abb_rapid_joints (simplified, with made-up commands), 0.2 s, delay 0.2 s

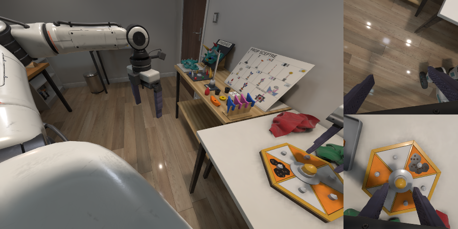R joints 107 14 -114 52 -65 86 55, 603 -154 120, -1 0 -100, 38 92 -1, 58. L joints -16 109 22 110 109 -89 26, 377 420 152, 0 0 -100, 0 -100 0, 128. Torso joints 270. Base. Camera 133 57 469, 56 52 -64, 68 -74 0
T_ROB_R: MoveAbsJ [106.9,14.4,-114.1,51.9,-64.8,85.8,55.3], v10, fine, tool0;
T_ROB_R: g_MoveTo 57.6;
T_ROB_L: MoveAbsJ [-16.4,108.8,22.2,109.6,108.6,-88.5,25.7], v10, fine, tool0;
T_ROB_L: g_MoveTo 128.0;
Set_torso [270.1];
Set_base [0.0,0.0,0.0];

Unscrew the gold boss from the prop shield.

T_ROB_R: MoveAbsJ [105.9,15.1,-115.1,53.4,-64.9,83.2,65.3], v30, fine, tool0;
Set_base [-0.1,0.0,0.0];
